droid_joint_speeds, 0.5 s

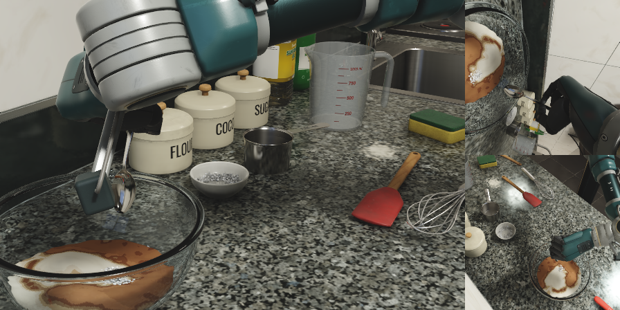R joints 92 10 -119 26 54 -92 35, 709 -338 176, -49 -67 -56, 80 -59 0, 0, tips 18 37 106, 19 53 108, 6 45 63, -10 43 56, -22 41 51. Torso joints 748. Camera 747 263 391, -21 -90 -38, -98 22 2

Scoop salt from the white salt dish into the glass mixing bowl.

[0.26, 0.61, 0.19, 0.74, 0.12, -0.06, 0.55, 1.00, 0.000, 0.000, 0.000, 0.000, 0.000, 0.000, 0.000, 0.000, 0.000, 0.000, 0.000, 0.000, 0.000, 0.000, 0.000, 0.000]
